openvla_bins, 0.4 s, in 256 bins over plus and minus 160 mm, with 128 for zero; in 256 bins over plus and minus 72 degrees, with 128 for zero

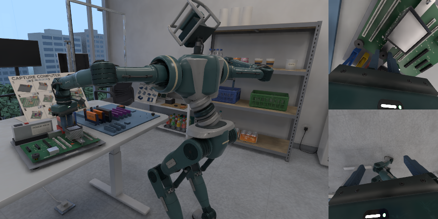R 469 -164 1478, -4 96 28, 91 15 -38, 110. L -464 87 908, -2 96 28, -29 27 -92, 22. Base. Camera 413, 3 -96 -28

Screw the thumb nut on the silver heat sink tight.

128 128 128 128 128 128 255 128 128 128 129 108 122 75 128 128 128
